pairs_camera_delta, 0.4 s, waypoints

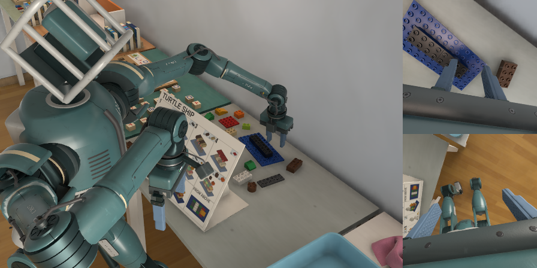R -66 154 978, -1 82 57, -30 54 -79, 110. L 275 26 1667, 9 75 66, 79 35 -51, 45. Base. Camera 1795, 1 -82 -57

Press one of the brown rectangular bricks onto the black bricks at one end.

R: position x=+0 y=+0 z=+0 | L: position x=+57 y=+50 z=-46 rotation rx=+0.0 ry=+0.1 rz=-0.1 | base forward=+0 left=+0 turn_left=+0.0
